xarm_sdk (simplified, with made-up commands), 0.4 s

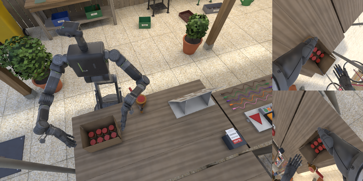R 590 -94 289, -12 97 -23, 45 -15 -88, 29, tips 55 104 74, 27 143 97, 4 153 102, -18 145 97, -39 121 88. L 532 173 286, 31 -92 -22, -34 -33 88, 30, tips 56 -104 75, 27 -143 97, 4 -154 102, -17 -145 98, -40 -123 85. Base. Camera 905 351 1281, -54 1 -84, 10 99 -5
right.set_servo_cartesian([590.4, -94.4, 288.9, -104.5, -24.9, 13.1])
right.set_gripper_position(261)
right.move_thumb(55.3, 103.6, 74.0)
right.move_index(27.1, 143.2, 97.2)
right.move_middle(4.5, 152.9, 102.2)
right.move_ring(-17.5, 144.7, 97.2)
right.move_little(-39.4, 120.5, 88.3)
left.set_servo_cartesian([532.2, 173.1, 286.0, 104.0, -24.5, 12.9])
left.set_gripper_position(264)
left.move_thumb(55.7, -103.6, 74.7)
left.move_index(27.1, -143.3, 96.8)
left.move_middle(4.5, -153.5, 102.1)
left.move_ring(-17.4, -144.6, 97.8)
left.move_little(-40.3, -122.8, 85.2)
base.move(0.0, 0.0, 0.0)

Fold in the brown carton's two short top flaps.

right.set_servo_cartesian([589.1, -86.1, 261.1, -104.4, -24.7, 12.8])
right.set_gripper_position(262)
right.move_thumb(54.9, 104.0, 74.1)
right.move_index(27.1, 143.3, 97.1)
right.move_middle(4.1, 152.5, 101.9)
right.move_little(-40.2, 122.2, 85.1)
left.set_servo_cartesian([534.2, 165.1, 260.9, 104.1, -24.4, 12.9])
left.set_gripper_position(266)
left.move_thumb(55.6, -103.7, 74.7)
left.move_index(27.0, -143.2, 97.0)
left.move_middle(4.6, -153.5, 102.1)
left.move_ring(-17.3, -143.9, 98.6)
left.move_little(-40.3, -122.1, 86.1)
base.move(0.0, -0.1, 0.0)
